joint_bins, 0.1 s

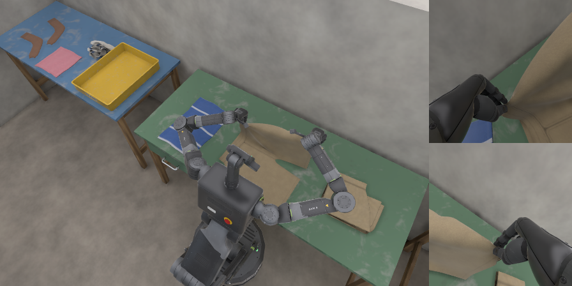R joints 124 51 -82 110 72 -86 59, 539 -202 1064, 18 0 -98, 98 0 18, 0, tips 16 37 125, 22 49 125, 7 49 125, -12 47 122, -28 49 109. L joints 84 55 -52 125 54 -92 57, 513 221 957, 17 0 -98, -98 0 -17, 0, tips 14 -36 125, 22 -50 126, 4 -49 126, -12 -46 122, -28 -49 109. Torso joints 173. Base. Camera -466 -373 2458, 42 36 -83, 59 -81 -6

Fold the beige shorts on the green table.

130 132 131 137 130 125 132 0 128 128 128 128 128 128 128 128 128 128 128 128 128 128 128 127 131 129 134 129 127 131 0 128 128 128 128 128 128 128 128 128 128 128 128 128 128 128 128 128 128 128
